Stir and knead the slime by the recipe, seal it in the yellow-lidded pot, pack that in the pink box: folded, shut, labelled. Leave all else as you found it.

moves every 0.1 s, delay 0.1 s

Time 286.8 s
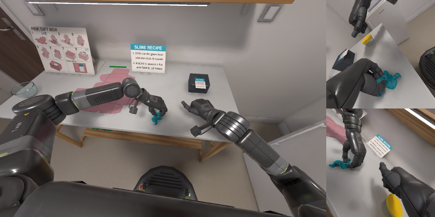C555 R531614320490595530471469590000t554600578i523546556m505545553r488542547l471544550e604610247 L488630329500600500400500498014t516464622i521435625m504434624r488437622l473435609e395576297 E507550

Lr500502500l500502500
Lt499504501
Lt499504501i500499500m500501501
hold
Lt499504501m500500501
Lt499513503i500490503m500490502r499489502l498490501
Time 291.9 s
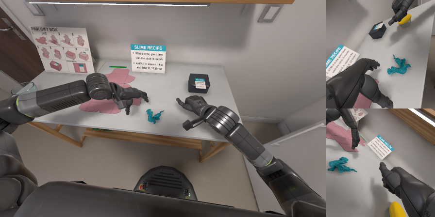C555 R529614324490595529471469591000t554600578i523546556m505545553r488542547l471544550e600612250 L465615332500600500421500439096t515514622i521392623m504392624r488391620l472395602e377566283 E507550

L523502501500531500500e518502522
R500500500 L523502501500531500500
L524503500500531500500
L523504499500530500500
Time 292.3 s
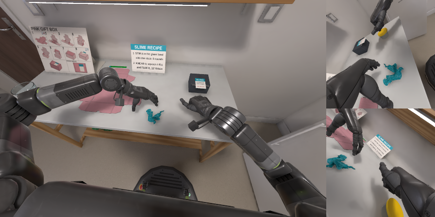C555 R530613324490595529471469591000t554600578i523546556m505545553r488542547l471544550e601612250 L475616332500600499402499479096t515515622i521392623m504392624r488391620l472395602e386568292 E507550

L519509499500524500500
L514515500501518500500
L507523500501510500500
L502527499
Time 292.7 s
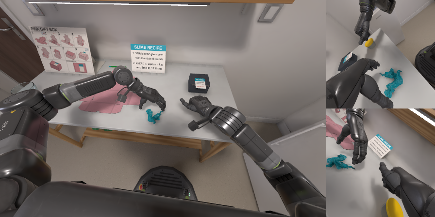C555 R530614324490595529471469591000t554600578i523546556m505545553r488542547l471544550e601612250 L482621332499600500401499511096t515515622i521392623m504392624r488391620l472395602e393572298 E507550

L500519498
hold
L500499500
hold
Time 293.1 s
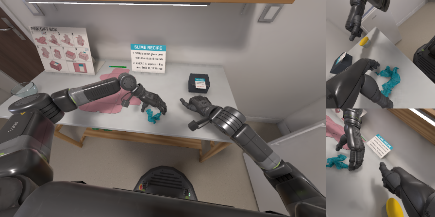C555 R530613324490595529471469591000t554600578i523546556m505545553r488542547l471544550e601612250 L482628332499600500401499512096t515515622i521392623m504392624r488391620l472395602e394575297 E507550

L500500500t500497501i500502501m500503501r500502501l500502502
L500504499t500492503i500507503m500509501r500508501l500506504
L500508499500499499500t500489502i500511502m500512500r500511501l500509505
L500506499t500490501i500510501m500512500r500512500l500506503
Lt500491500i500510500m500512500r500512500l500507503
